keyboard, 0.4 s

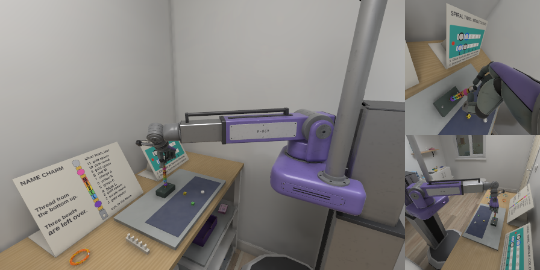R -186 427 851, 1 100 -1, 14 0 99, 8, tips 18 29 104, 18 67 105, 6 36 86, -8 31 77, -18 32 68. Camera 1398, 0 30 95, 100 0 0

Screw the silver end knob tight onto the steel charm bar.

> a1 w2 q45 middle 0 0 1
